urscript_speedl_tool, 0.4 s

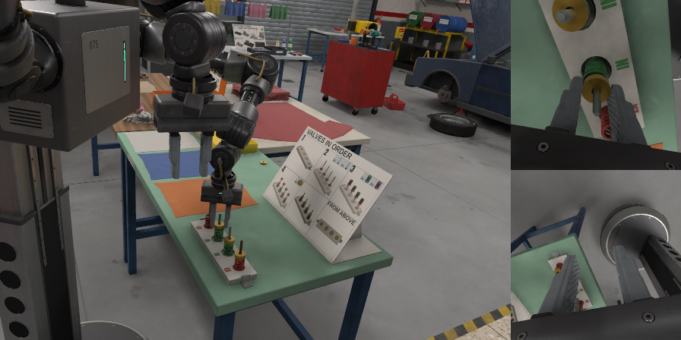R -78 285 612, 0 100 0, -93 0 -36, 36. L -35 624 1002, 0 100 0, -100 0 3, 27. Base. Camera 697, 4 41 91, 99 -11 0

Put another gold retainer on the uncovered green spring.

speedl(in_tool([0.000, 0.000, 0.000, 0.00, 0.00, 0.00]), a=5) # right
rq_move(172) # right
speedl(in_tool([0.000, 0.002, 0.006, 0.00, 0.00, 0.00]), a=5) # left
rq_move(254) # left
set_base([0.000, 0.000, 0.000])
